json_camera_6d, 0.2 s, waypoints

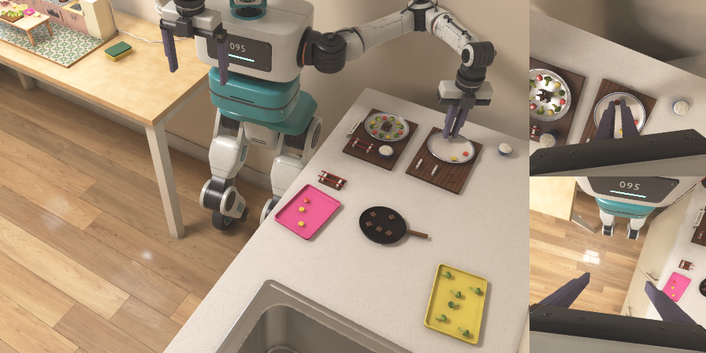R -162 -254 1214, 0 68 73, 92 29 -28, 128. L 527 -123 1413, 0 68 73, 100 3 -3, 13. Base. Camera 991, 0 -68 -73
{"right": {"position": [-0.162, -0.254, 1.214], "rotation": [0.400, -0.670, 0.626, 0.916, 0.289, -0.277], "gripper": 0.128}, "left": {"position": [0.527, -0.123, 1.413], "rotation": [0.043, -0.728, 0.684, 0.999, 0.029, -0.032], "gripper": 0.013}, "base": [0.000, 0.000, 0.000]}

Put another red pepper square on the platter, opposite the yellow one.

{"right": {"position": [-0.162, -0.254, 1.214], "rotation": [0.400, -0.670, 0.625, 0.916, 0.289, -0.277], "gripper": 0.128}, "left": {"position": [0.527, -0.118, 1.418], "rotation": [0.043, -0.728, 0.684, 0.999, 0.029, -0.033], "gripper": 0.011}, "base": [0.000, 0.000, 0.000]}
